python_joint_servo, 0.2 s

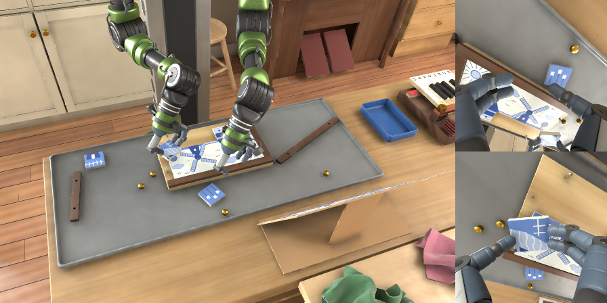R joints -16 -3 104 -39 -90 -108, 466 -188 831, 0 -1 -100, -49 87 -1, 45, tips 0 -31 129, 12 31 131, -12 31 131. L joints -21 24 74 26 -67 136, 609 -32 852, 0 1 -100, 47 -88 -1, 51, tips 0 35 132, 12 -33 132, -12 -33 132. Torso joints 657. Base. Camera 1275 -333 1704, -63 26 -73, 35 94 4
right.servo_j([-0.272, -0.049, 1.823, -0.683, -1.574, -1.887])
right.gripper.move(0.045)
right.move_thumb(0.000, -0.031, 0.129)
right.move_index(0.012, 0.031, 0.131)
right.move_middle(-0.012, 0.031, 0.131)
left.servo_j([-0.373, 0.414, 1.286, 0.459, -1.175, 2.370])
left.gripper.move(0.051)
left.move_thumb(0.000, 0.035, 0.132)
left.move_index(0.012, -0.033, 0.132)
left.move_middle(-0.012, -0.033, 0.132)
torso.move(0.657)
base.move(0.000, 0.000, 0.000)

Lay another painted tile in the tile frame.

right.servo_j([-0.449, -0.168, 1.935, -0.569, -1.358, -2.170])
right.gripper.move(0.030)
right.move_thumb(0.000, -0.020, 0.125)
right.move_index(0.012, 0.022, 0.128)
right.move_middle(-0.012, 0.022, 0.128)
left.servo_j([-0.373, 0.414, 1.285, 0.460, -1.174, 2.369])
left.move_thumb(0.000, 0.034, 0.131)
